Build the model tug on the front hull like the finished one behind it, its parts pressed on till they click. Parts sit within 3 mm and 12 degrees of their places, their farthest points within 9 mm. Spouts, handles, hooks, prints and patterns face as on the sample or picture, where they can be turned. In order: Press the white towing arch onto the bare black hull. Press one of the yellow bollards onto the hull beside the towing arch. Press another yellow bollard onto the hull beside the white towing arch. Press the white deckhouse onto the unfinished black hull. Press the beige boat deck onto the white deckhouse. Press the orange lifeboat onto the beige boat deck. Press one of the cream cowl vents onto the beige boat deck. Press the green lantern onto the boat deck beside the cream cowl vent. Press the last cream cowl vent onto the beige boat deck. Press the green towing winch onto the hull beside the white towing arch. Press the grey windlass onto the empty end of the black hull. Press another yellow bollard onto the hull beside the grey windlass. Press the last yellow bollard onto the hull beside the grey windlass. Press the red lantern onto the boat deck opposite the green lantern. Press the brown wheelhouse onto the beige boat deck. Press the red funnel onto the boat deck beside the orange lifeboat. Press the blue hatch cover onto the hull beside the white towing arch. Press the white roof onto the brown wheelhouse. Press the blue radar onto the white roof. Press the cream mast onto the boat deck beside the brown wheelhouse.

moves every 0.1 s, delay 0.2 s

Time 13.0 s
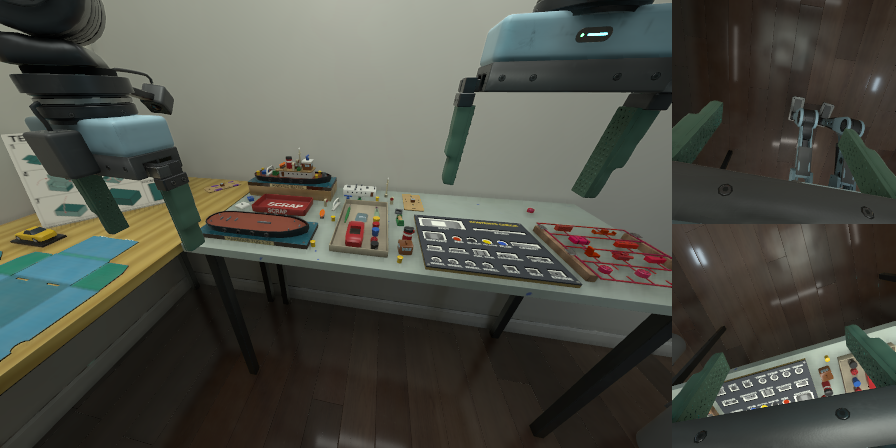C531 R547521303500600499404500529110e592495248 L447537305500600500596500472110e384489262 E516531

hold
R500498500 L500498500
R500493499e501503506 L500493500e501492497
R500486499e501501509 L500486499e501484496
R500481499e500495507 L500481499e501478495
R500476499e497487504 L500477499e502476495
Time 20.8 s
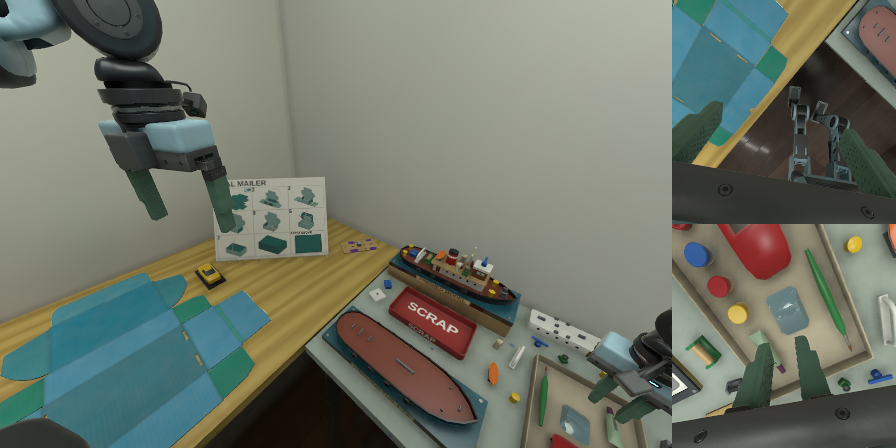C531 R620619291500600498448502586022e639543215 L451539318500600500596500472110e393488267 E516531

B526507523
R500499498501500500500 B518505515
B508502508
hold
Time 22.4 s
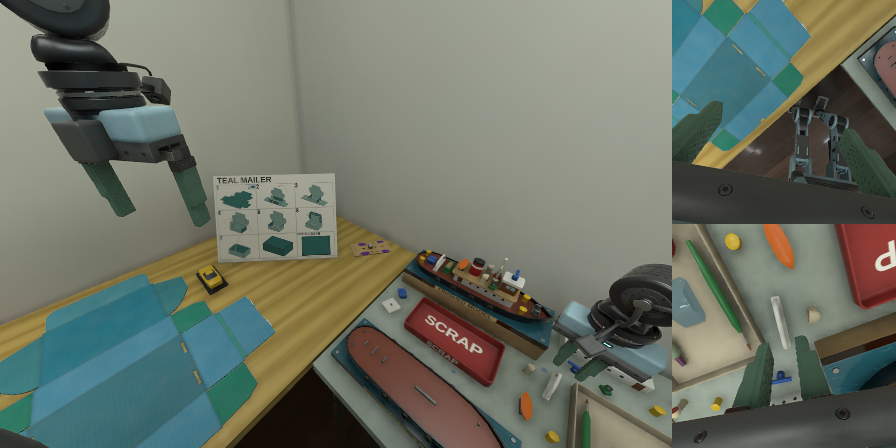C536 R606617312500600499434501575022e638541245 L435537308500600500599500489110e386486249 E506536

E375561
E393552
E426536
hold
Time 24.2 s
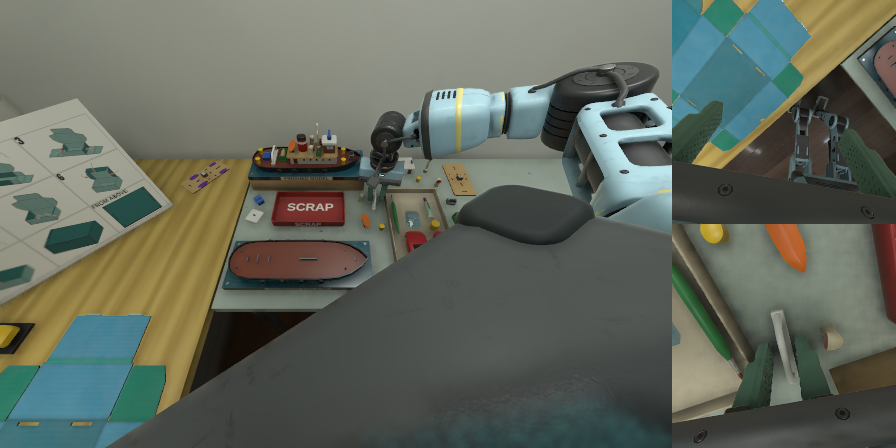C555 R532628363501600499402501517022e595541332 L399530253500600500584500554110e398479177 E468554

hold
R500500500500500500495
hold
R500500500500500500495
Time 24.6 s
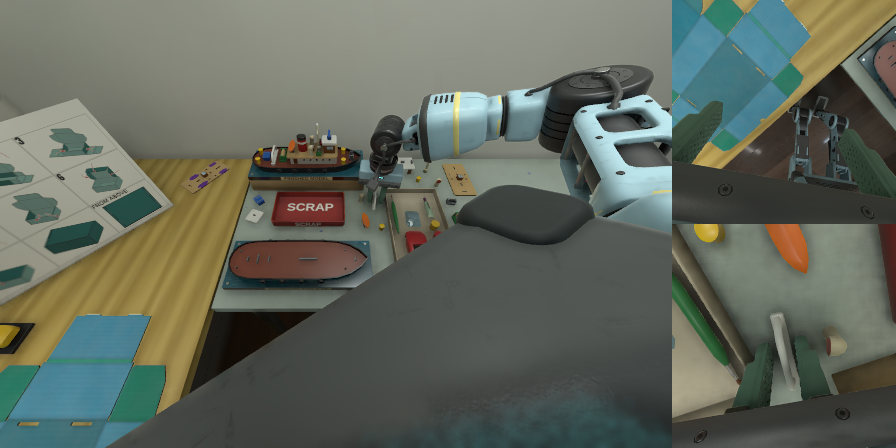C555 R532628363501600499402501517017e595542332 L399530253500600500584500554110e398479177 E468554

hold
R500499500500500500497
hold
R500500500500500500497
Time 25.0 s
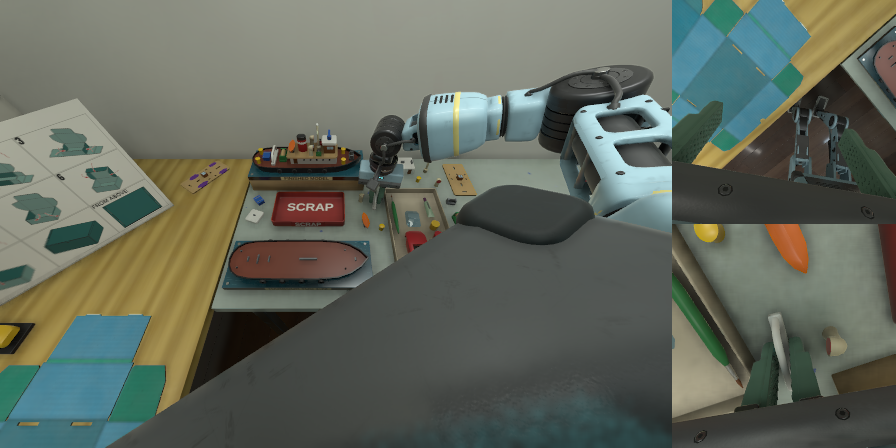C555 R532628363501600499402501517010e595542332 L399530253500600500584500554110e398479177 E468554

hold
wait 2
R500492500
R499482500
R493469496e502485499
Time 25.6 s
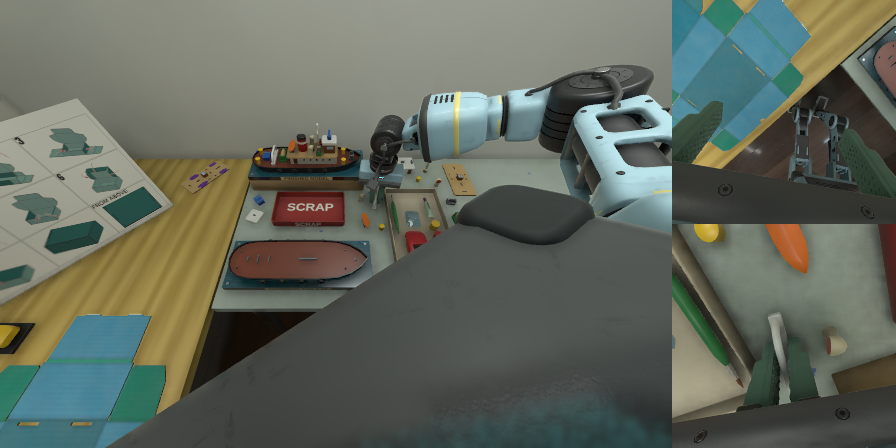C555 R532627363501600499402501517010e595541331 L399530253500600500584500554110e398479177 E468554

R485463489
R470471479500498500500
R458485470500497500500
R451492466500497500500
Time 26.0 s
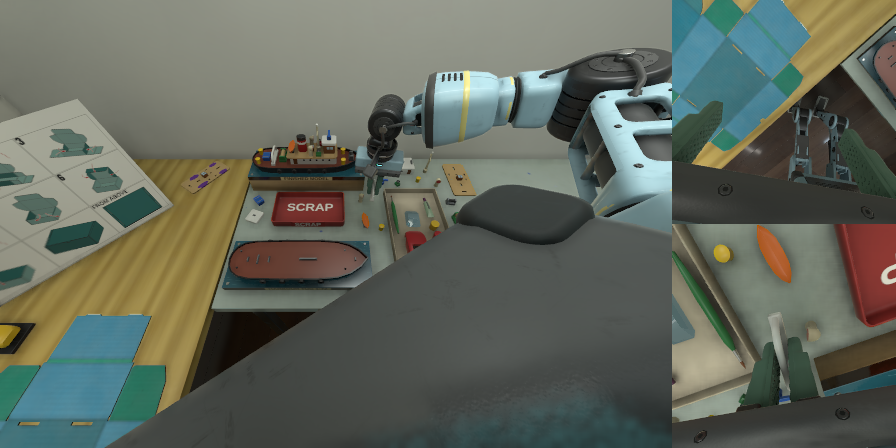C555 R525614358501600500401501516010e593536332 L399530253500600500584500554110e398479177 E468554

R451494466500497500500e460495512
R451494466499496500500e458492510
R451493466499496500500
R450493466500497501500
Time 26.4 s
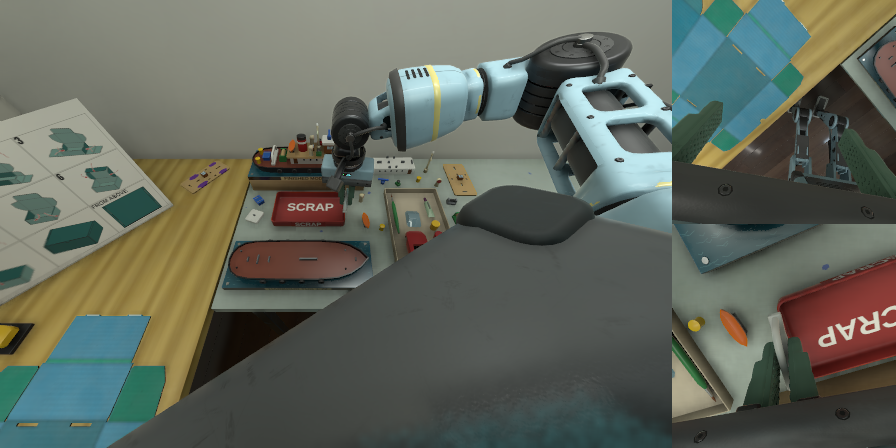C555 R504610343501600499401501511010e577533337 L399530253500600500584500554110e398479177 E468554

R451496465500497500500
R451494466500496500500e449496499
R451494466500496500500e447494495
R451494466500497501500
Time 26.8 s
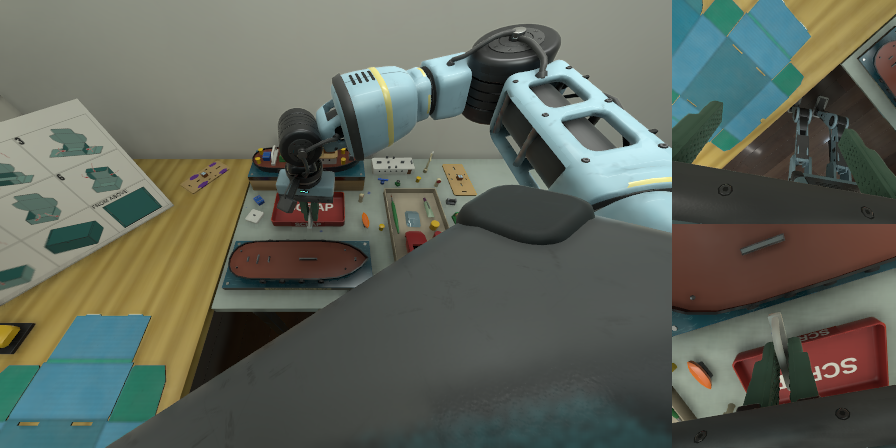C555 R479608327501600500400501505010e555532338 L399530253500600500584500554110e398479177 E468554

R451496466500497501500
R457505470500497500500
R465515475500498500500
R480521486
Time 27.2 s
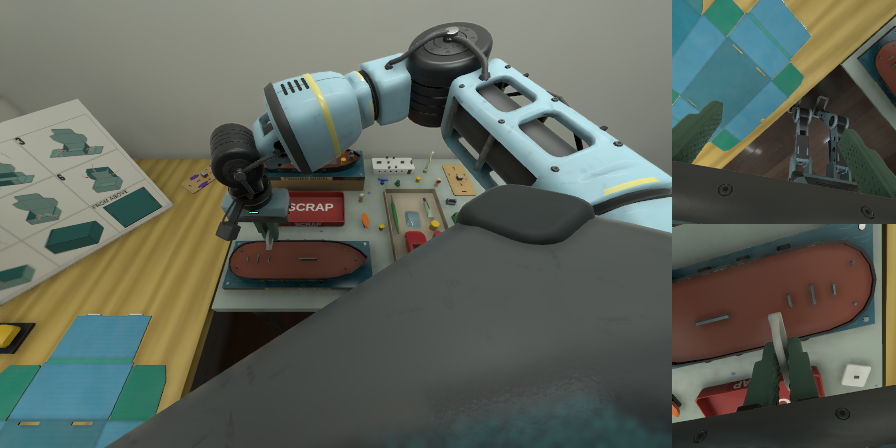C555 R460609313501600500400501501010e533533334 L399530253500600500584500554110e398479177 E468554

R494521496
R500514501
hold
R500500500
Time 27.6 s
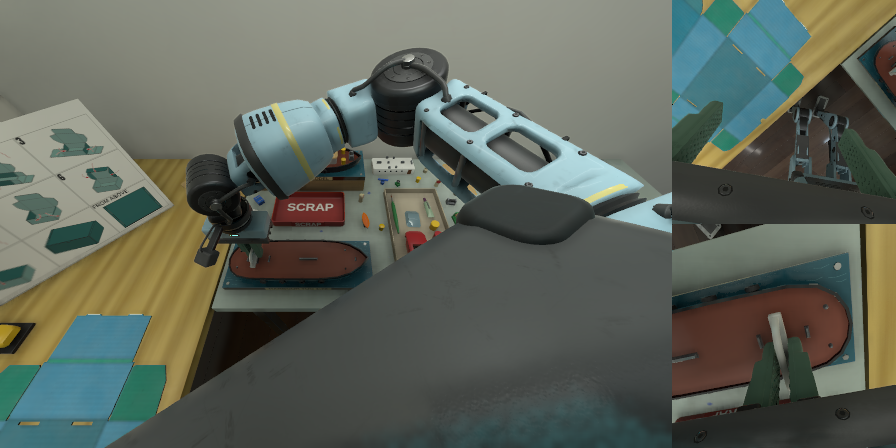C555 R456615311501600500400501501010e527538331 L399530253500600500584500554110e398479177 E468554

hold
R500501500
R500505499499500499500
R499510498498500498500
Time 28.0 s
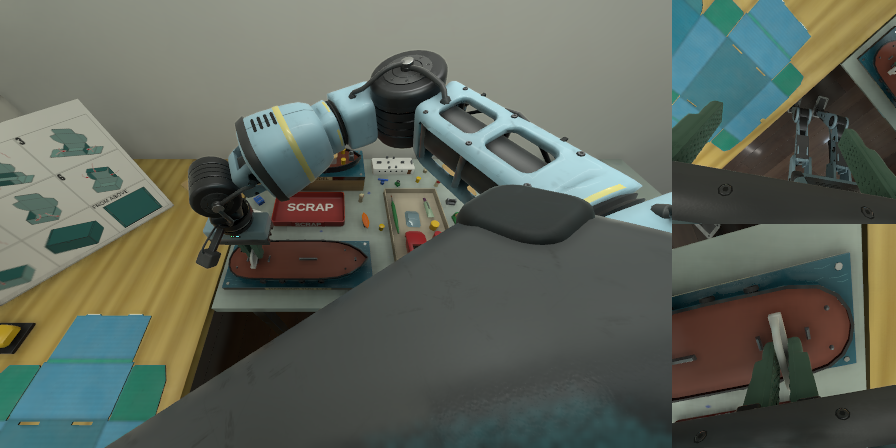C555 R456616311501600500400501501010e527538332 L399530253500600500584500554110e398479177 E468554

R499510498
R500508499
R500506500
R500507500
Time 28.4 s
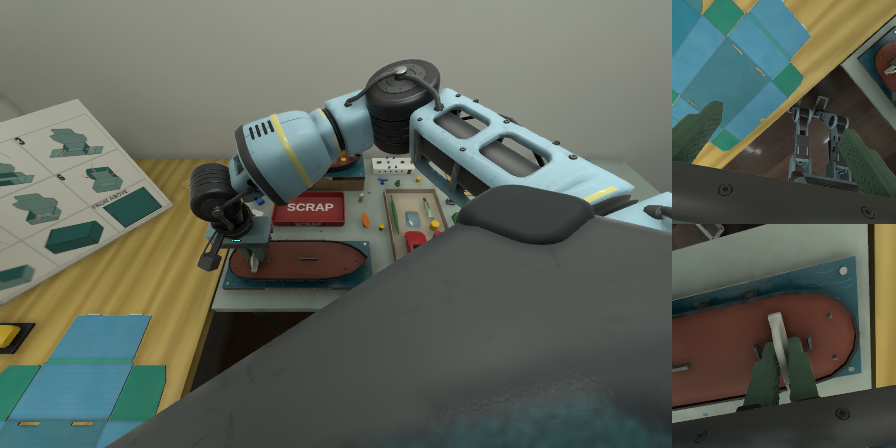C555 R456619310502600498400502500010e526541331 L399530253500600500584500554110e398479177 E468554

R500508500
R500510500
R500511500
hold
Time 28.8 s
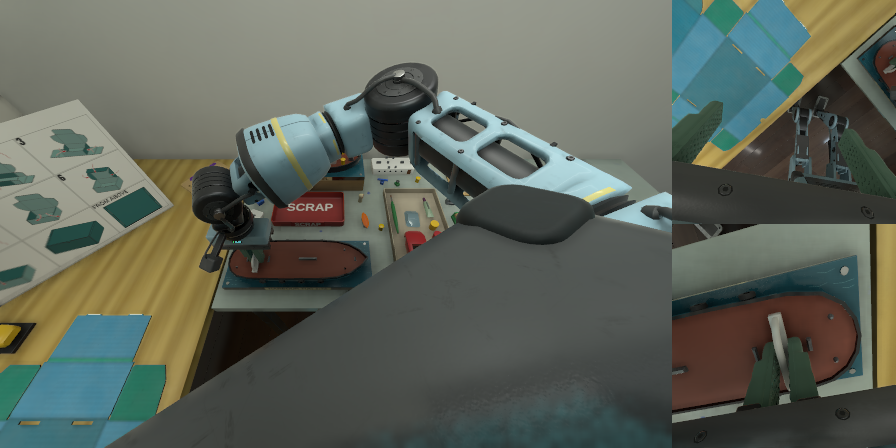C555 R456620311502600499400502500010e525541331 L399530254500600500584500554110e397479177 E468554

hold
R501505500
R501500500
R500499500
R500499500499500500506
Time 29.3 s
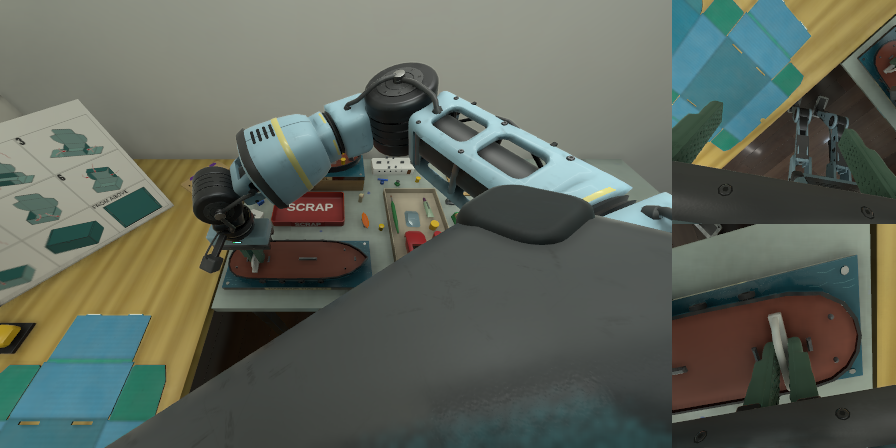C555 R456620310502600499400502500010e526541331 L399531253500600500584500554110e398479177 E468554

hold
R500499500499500499500
hold
R500499499
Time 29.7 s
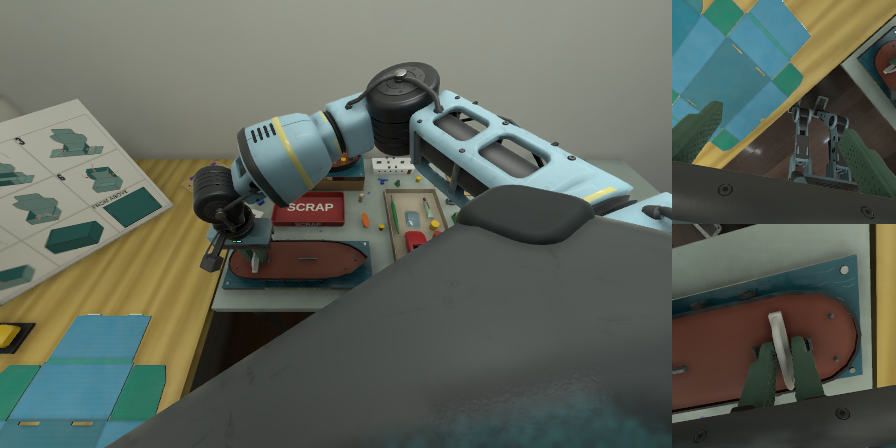C555 R456620310502600498400502500016e526541331 L399530253500600500584500554110e398479177 E468554

R500490499e500491500
R502478501500501500500
R511467504500504500500
R523464508500507500510
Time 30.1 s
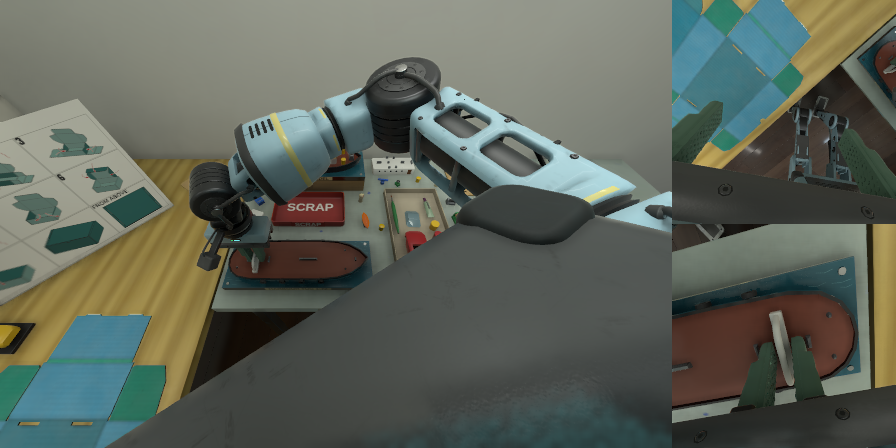C555 R457613311502600498400502502016e526538331 L399530253500600500584500554110e398479177 E468554

R539477514500515500500
R552494519500524500500
R558504521500528500500e558495512
R557505521500528500500e558495507
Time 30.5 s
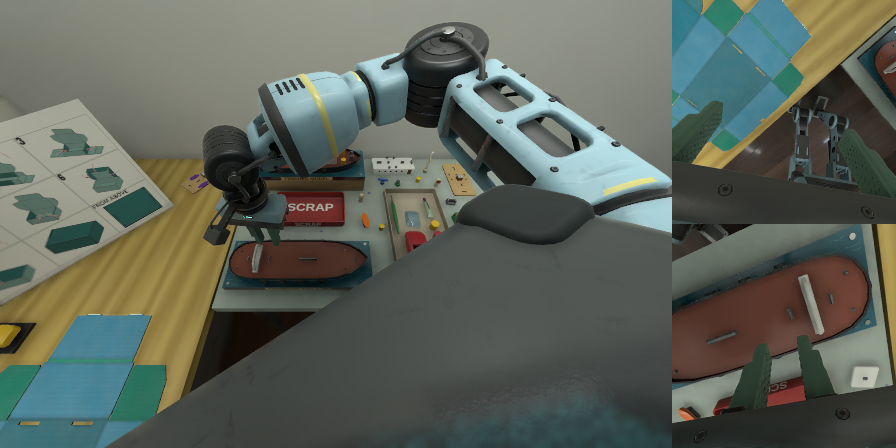C555 R472606316502600498403502523026e543532337 L399531253500600500584500554110e398479177 E468554

R558505520500528500500
R557505520500528500500
R558507520500528499500
R557505521501527499500
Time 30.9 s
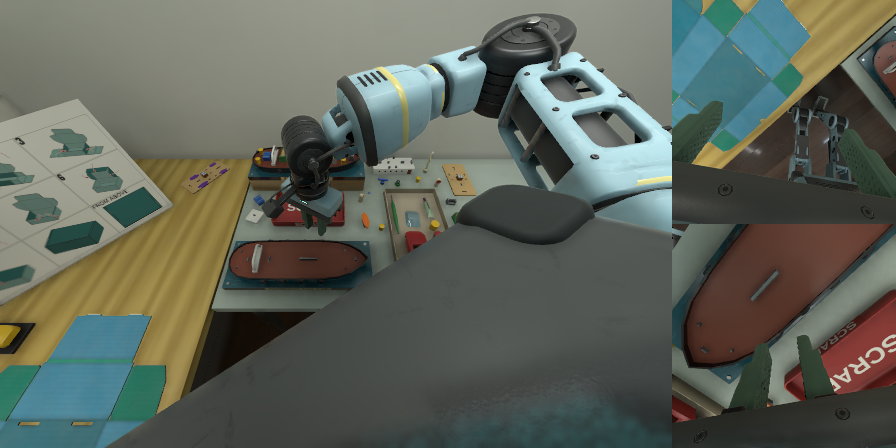C555 R497608325500600498422501562026e570531338 L399530253500600500584500554110e398479177 E468554

R558505521501528499500e561504483
R557506519500527500500e555504479
R552513518500522500500
R542521514500514499500
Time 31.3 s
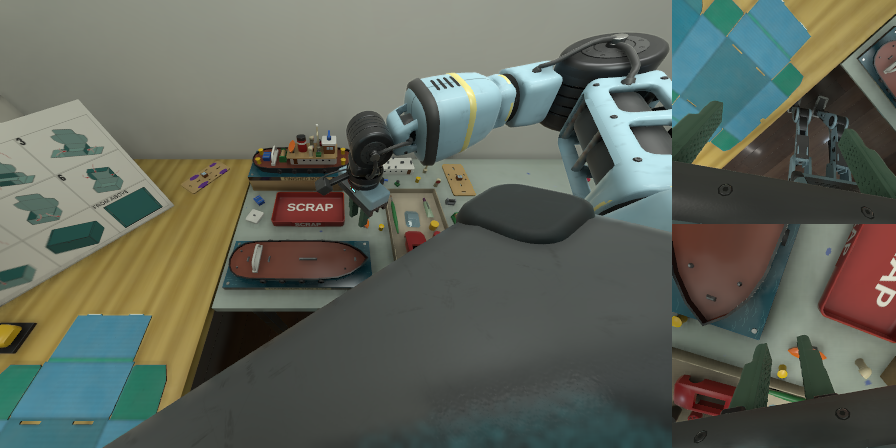C555 R522610334500600499454501589026e596534331 L399531254500600500584500554110e398479177 E468554

R523523510501507499500
R508523503
R500514500
hold
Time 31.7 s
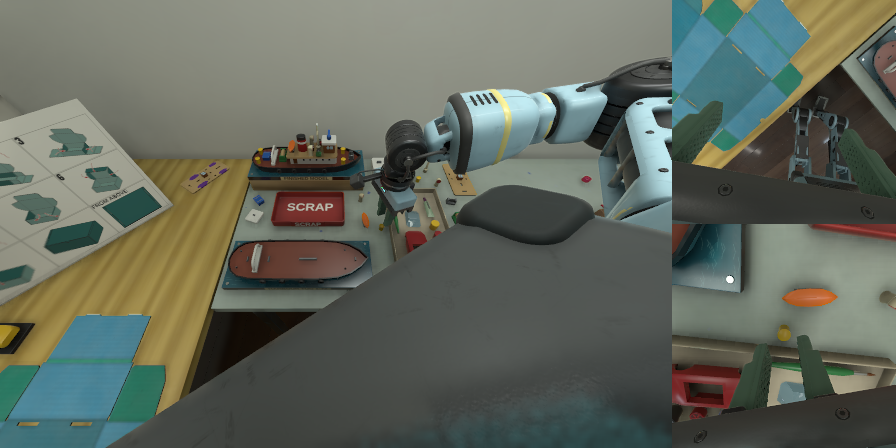C555 R534619337501600499466501594026e605538326 L399530253500600500584500554110e398479176 E468554

hold
R500500500
R500501500
R500507500
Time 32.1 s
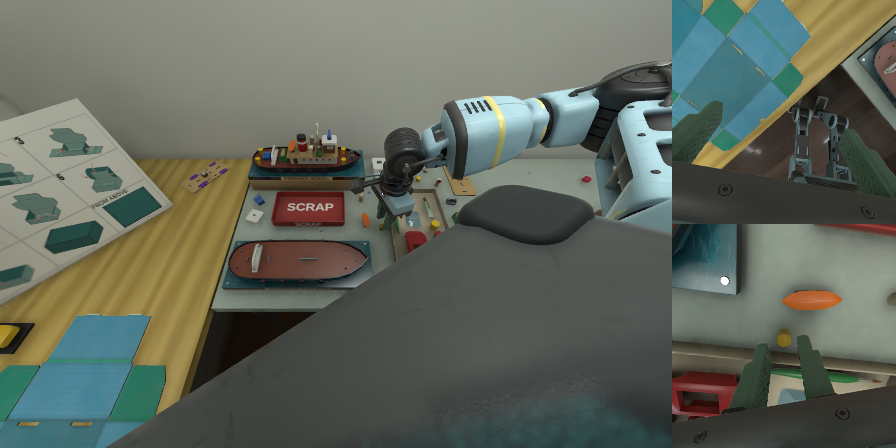C555 R534620337501600499466501594026e605538326 L399530253500600500584500554110e398479177 E468554

R500513500
R500513500
R499510500
R499506500
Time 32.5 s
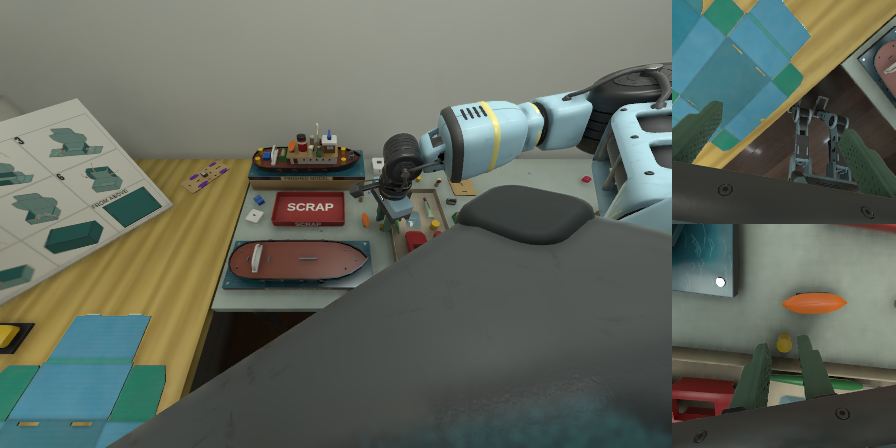C555 R534624337501600499466501594026e604539327 L399530253500600500584500554110e398479177 E468554

hold
hold
R501500500500500500495
hold
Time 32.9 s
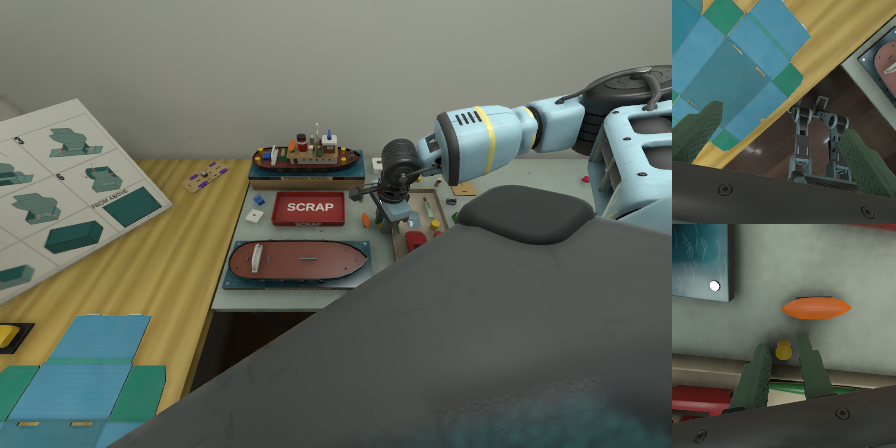C555 R534626337501600499466501594026e603540327 L399530253500600500584500554110e398479177 E468554

R500500500500500500495
hold
R500500500500500500495
hold
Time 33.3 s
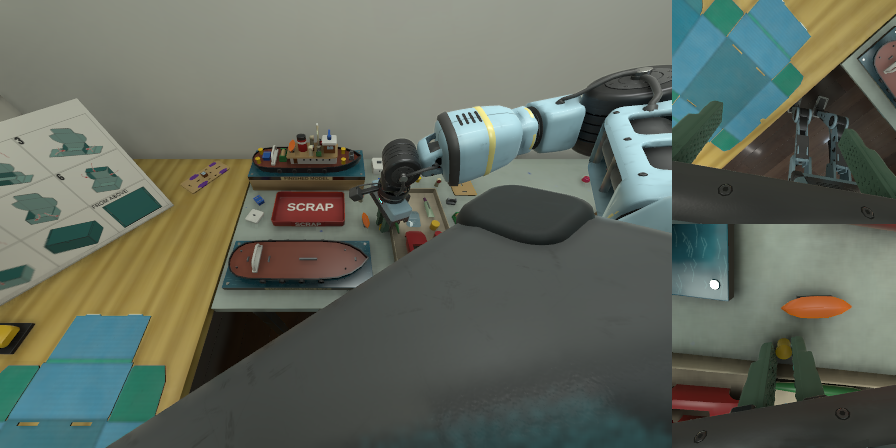C555 R534626337501600499466501594014e604540327 L399530253500600500584500554110e398479177 E468554

R500500500500500500496
hold
R500500500500500500496
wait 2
R500491500
R499481499
R492469497e500487500
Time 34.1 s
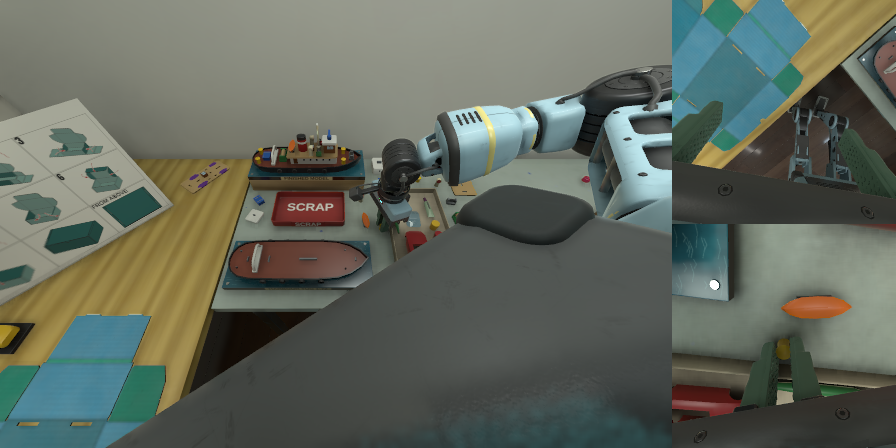C555 R534625337501600499466501594013e604540327 L399530253500600500584500554110e398479176 E468554

R482463493e490484505
R464470487e471485515
R449484482499501500500e452489522
R443493479499502499500e442492522
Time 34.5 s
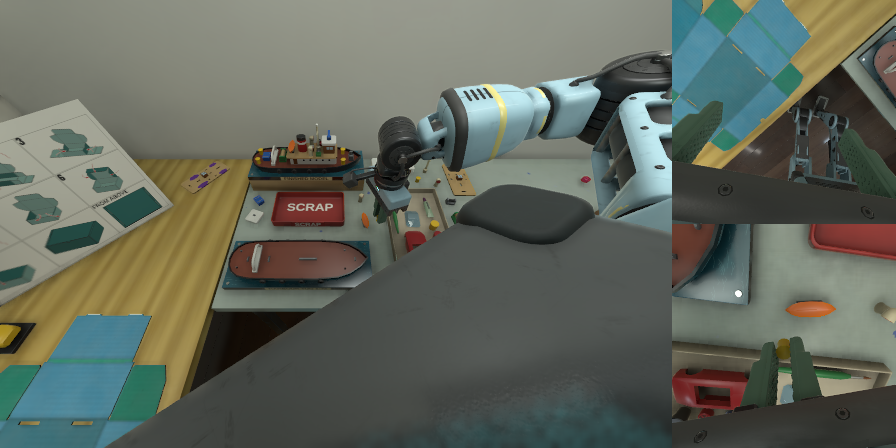C555 R525611334500600500466500594013e599534330 L399530253500600500584500554110e398479177 E468554

R442493479500503500500e440493517 Le500499499
R442494478e441496513
R443496477500502501500e440498508
R442492479500502501500e439495502
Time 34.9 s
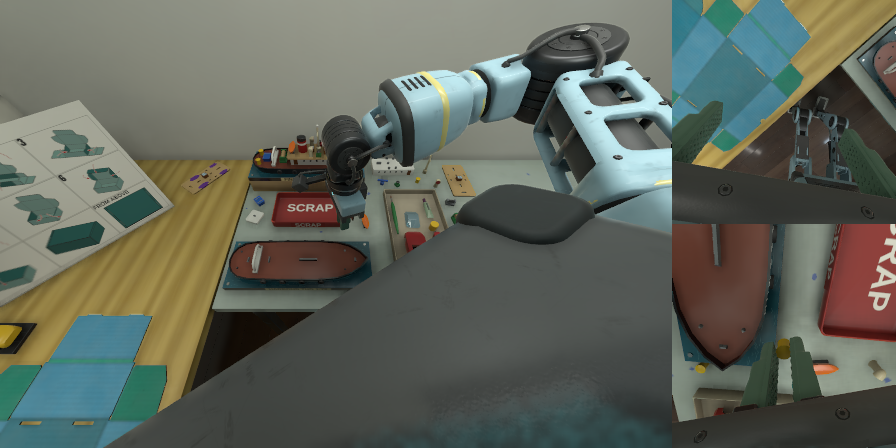C555 R501608325502600499469502595013e573531338 L399531253500600500584500554110e398479177 E468554

R442494479500502500500e440498498
R442495479500502500500e440499493
R441494479
R442494478500502501500
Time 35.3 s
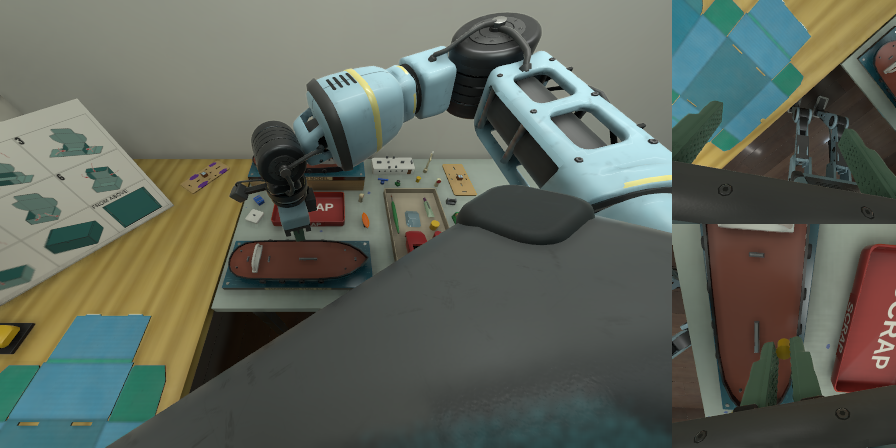C555 R475606316502600499472501596013e546530337 L399530253500600500584500554110e398479177 E468554

R444496479
R449505481500501501500
R458515484
R476522492
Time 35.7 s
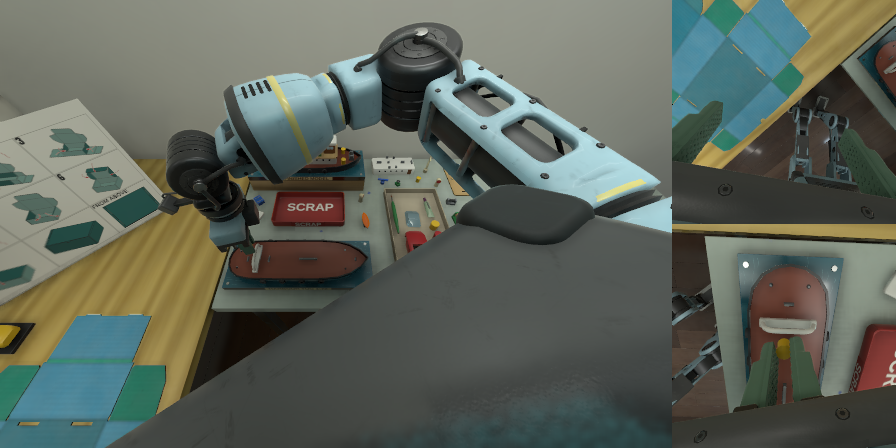C555 R451605307501600499474501597013e522532329 L399530253500600500584500554110e398479177 E468554

R492522499
R500515501
hold
hold
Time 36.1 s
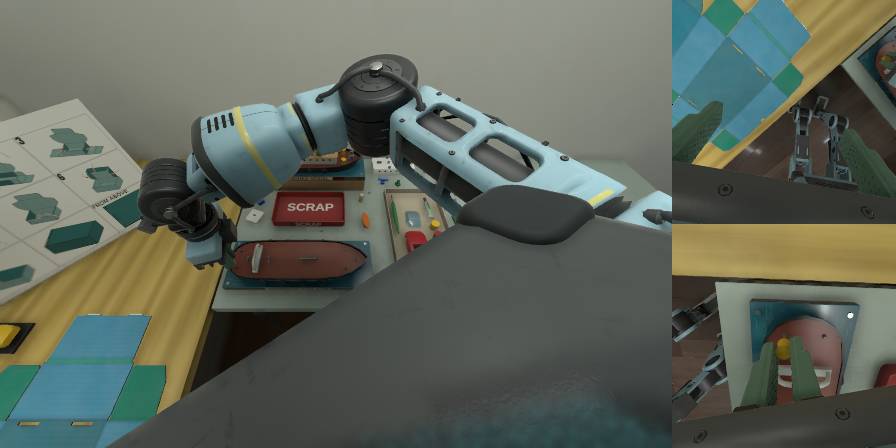C555 R444613305501600499474501597013e516538325 L399530253500600500584500554110e398479177 E468554

hold
R501506500
R501511500
R501512500
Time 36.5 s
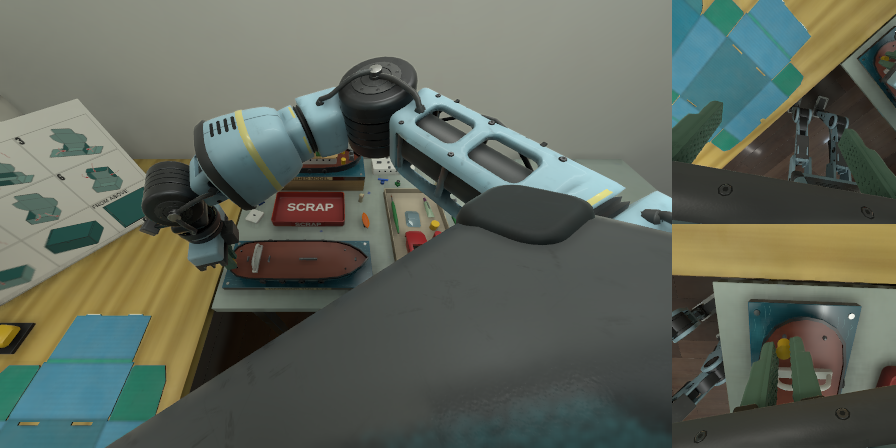C555 R445614305501600499474501597013e516538326 L399530253500600500584500554110e398479177 E468554

R500508501
R500507501
R501508500500500499500
R501509500
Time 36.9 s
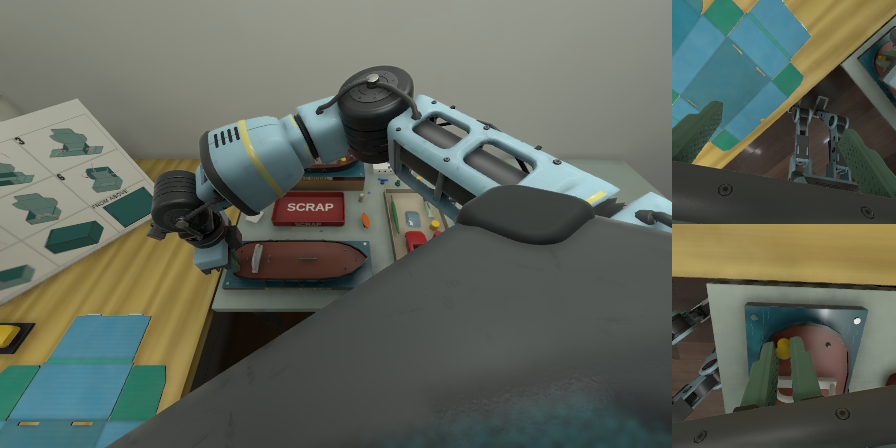C555 R445618305500600499474501597013e516541326 L399530253500600500584500554110e398479177 E468554

R501511500
R501512500
hold
hold
R502506500e499499500
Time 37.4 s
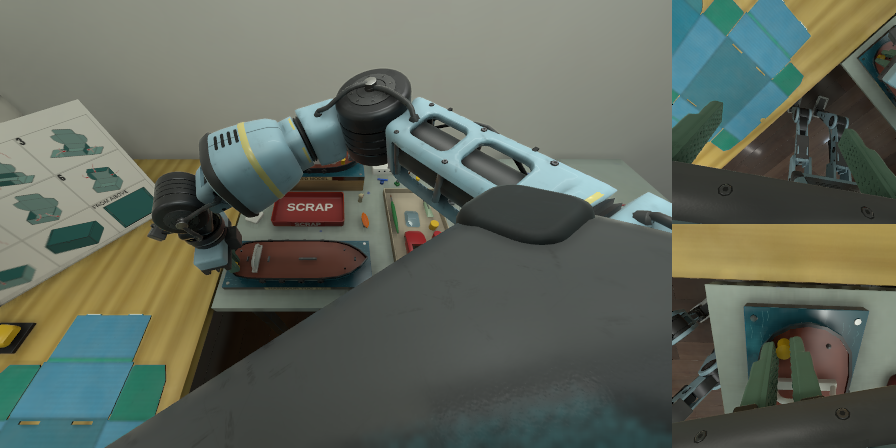C555 R444618305501600499474501597013e515541326 L399530253500600500584500554110e397479177 E468554

R501500500
R501499500
R501499500500500500510
R501499500500500500508
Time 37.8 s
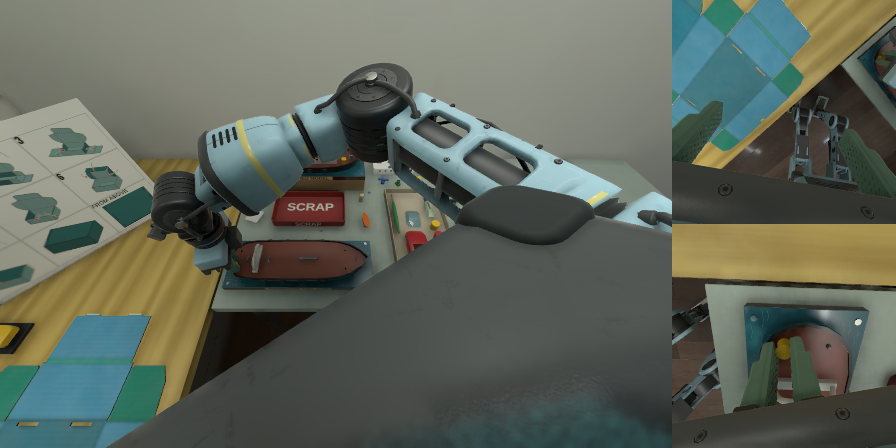C555 R445618305501600499474501597016e516540325 L399530253500600500584500554110e398479176 E468554

hold
hold
R500498500
R500491500
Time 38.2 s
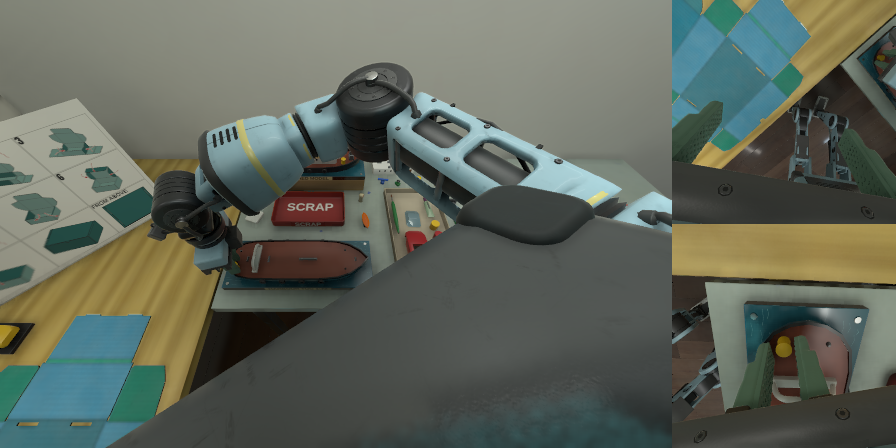C555 R445617305501600499474501597021e515540325 L399530253500600500584500554110e398479176 E468554

R502481501
R509469505
R518464512500500500505
R533475522
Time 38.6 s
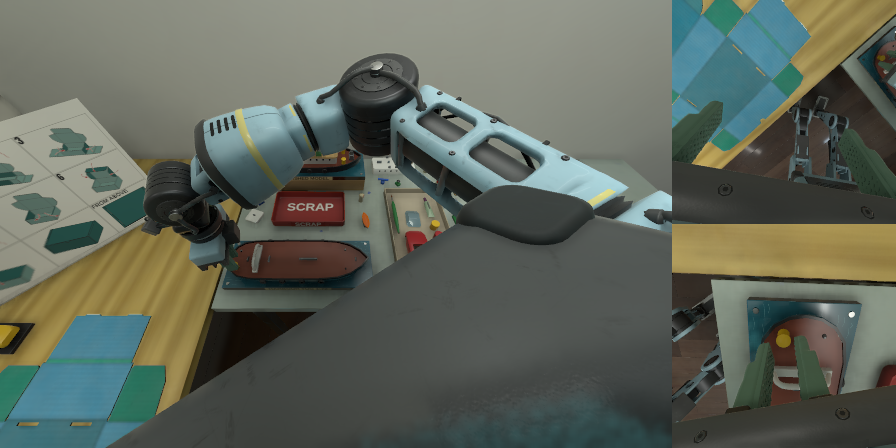C555 R447609306501600499474501597021e518535327 L399530253500600500584500554110e398479177 E468554

R546492530
R552501533
R552503534e553495515
R552503534500501499500
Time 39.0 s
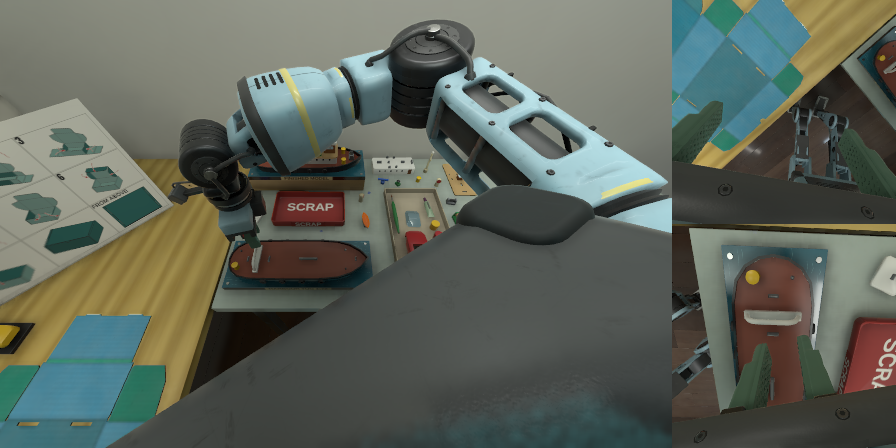C555 R464603317501600499474501597026e537531335 L399530253500600500584500554110e398479176 E468554

R551502533
R552503532
R553502534
R552502534e552501496
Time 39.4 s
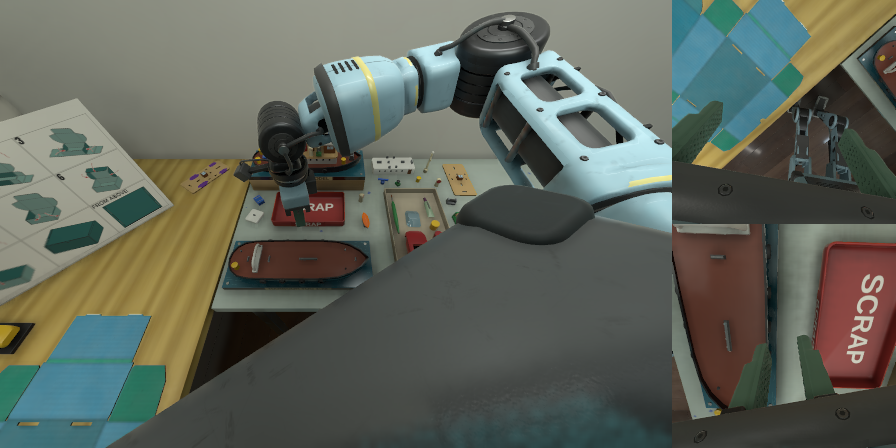C555 R487604332501600499475501597026e561530338 L399530253500600500584500554110e398479177 E468554

R551503533e549502493
R551503533e548502490
R552503533500501500500
R552501534
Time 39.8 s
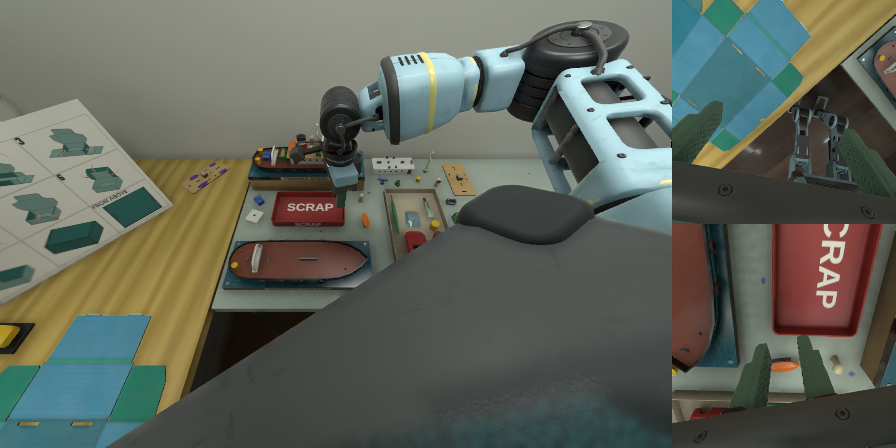C555 R510606346501600499475502597026e583532335 L399530253500600500584500554110e398479177 E468554

R552503533
R552502534
R550502533e527503486
R551502534e524502486
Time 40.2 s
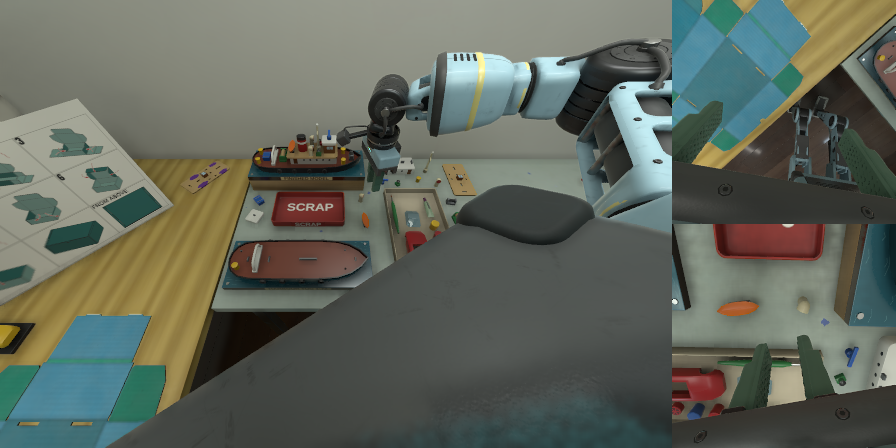C555 R533607361500600498476502597026e600535329 L399530253500600500584500554110e398479177 E468554

R552502534e518503489
R551503533
R550506532
R542516527
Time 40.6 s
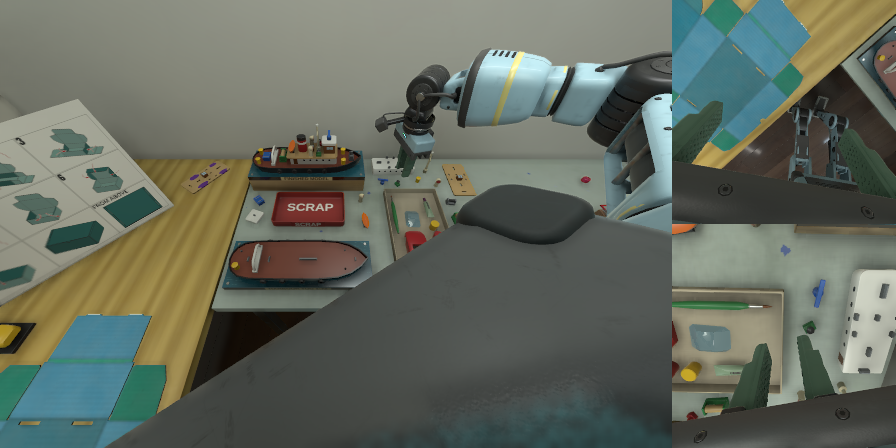C555 R555608376500600498476502597026e609536324 L399531254500600500584500554110e398479177 E468554

R532527521501501500500
R518530512
R505524504
R499514500
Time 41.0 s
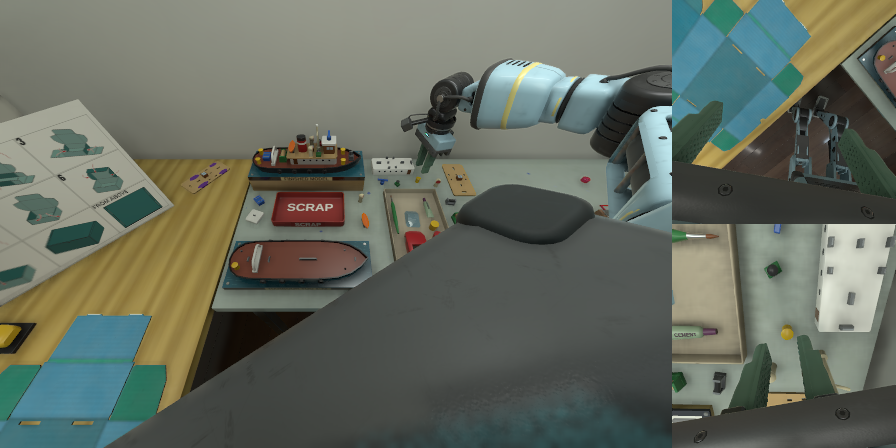C555 R570618384500600499477501597026e609540323 L399531254500600500584500554110e398479177 E468554

hold
hold
R500500500
R500501500
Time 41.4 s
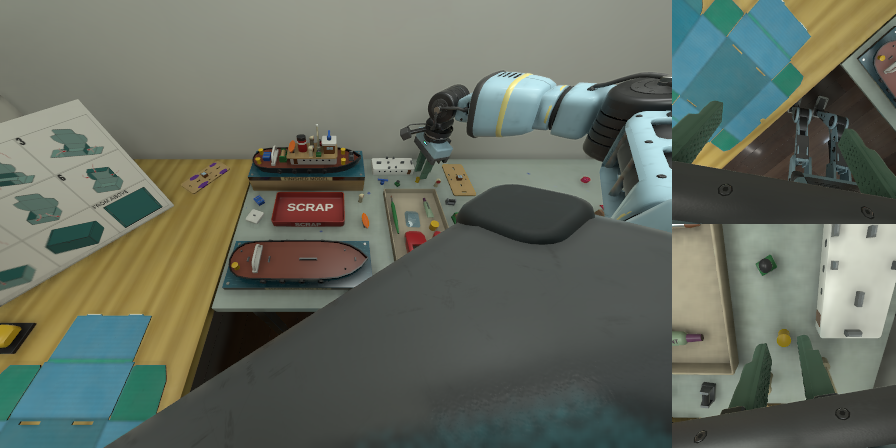C555 R569621385500600499477501597026e609541324 L399531254500600500584500554110e398479177 E468554

R500506500
R499512500
R499513500
R500510500
R500506500
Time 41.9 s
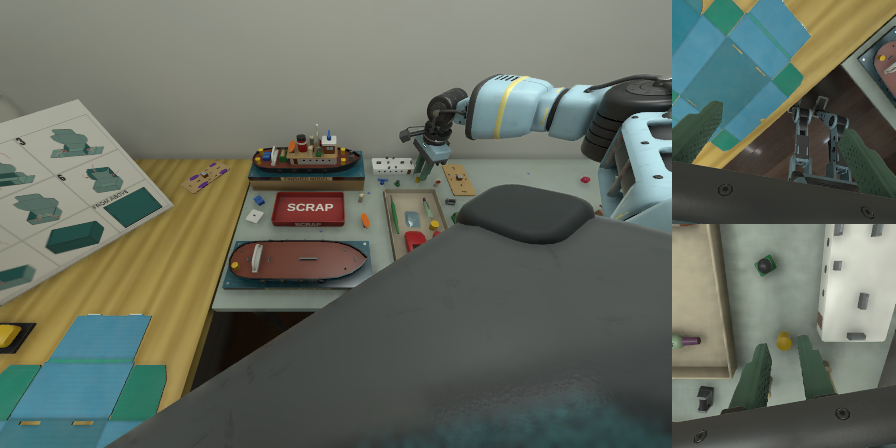C555 R569625384500600499476501597026e608542324 L399531254500600500584500554110e398479177 E468554

hold
hold
R500500500499500500495
hold
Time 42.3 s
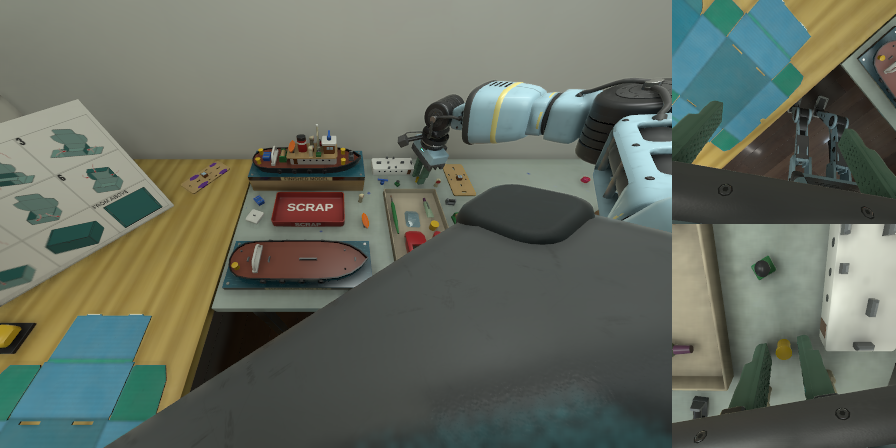C555 R569627384500600499477501597026e607543325 L399531254500600500584500554110e398479177 E468554

R500500500500500500500
R500500500500500500495
hold
R500500500500500500495
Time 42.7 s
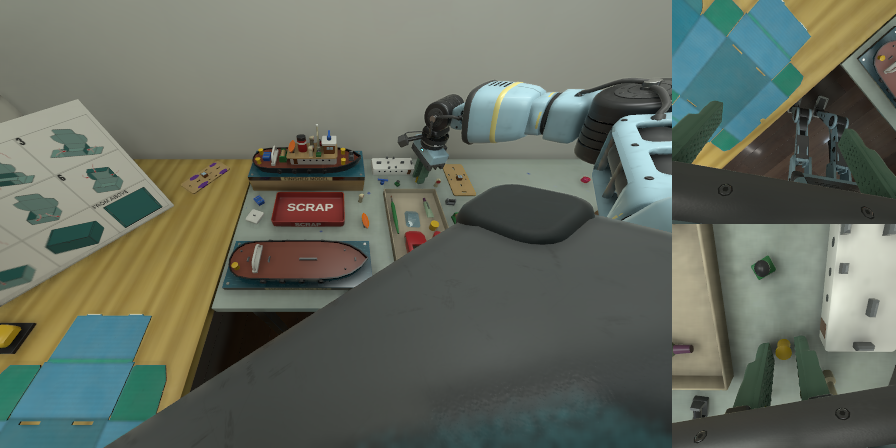C555 R569627385500600498477502597016e607543325 L399531254500600500584500554110e398479177 E468554

hold
R500500500500500500496
hold
R500500500500500500496
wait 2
R500490500
R498478499e505490497
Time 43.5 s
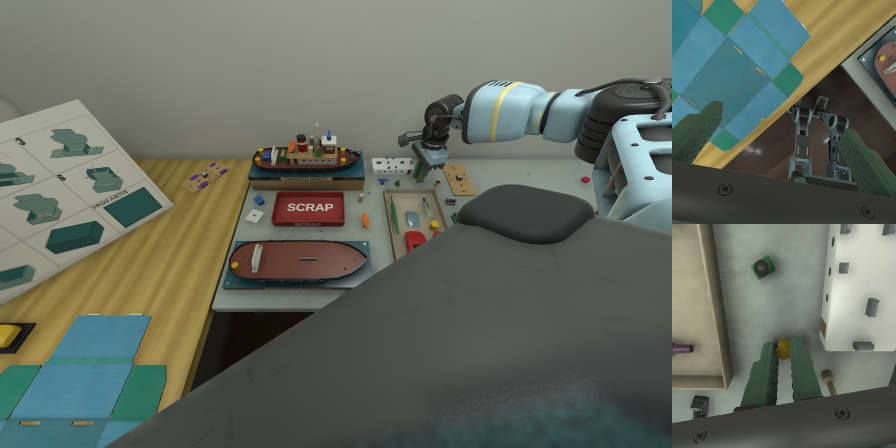C555 R569627385500600498476502597013e607543325 L399531254500600500584500554110e398479177 E468554

R489466494
R478461487
R462471479
R451487472
